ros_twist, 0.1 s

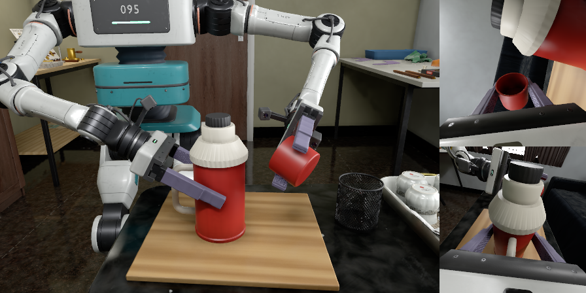R 506 214 107, 9 87 -49, 99 -10 0, 99. L 580 332 179, 93 -35 -10, -23 -33 -92, 70. Base. Camera 1090 196 391, -95 3 -32, 4 100 -2

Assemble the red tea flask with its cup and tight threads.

right_twist: {linear: {x: 0.000, y: 0.000, z: 0.000}, angular: {x: 0.00, y: 0.00, z: 0.00}}
right_gripper: {position: 0.089}
left_twist: {linear: {x: -0.032, y: -0.061, z: 0.133}, angular: {x: 1.17, y: -0.91, z: -0.50}}
left_gripper: {position: 0.060}
cmd_vel: {linear: {x: 0.000, y: 0.000}, angular: {z: 0.00}}
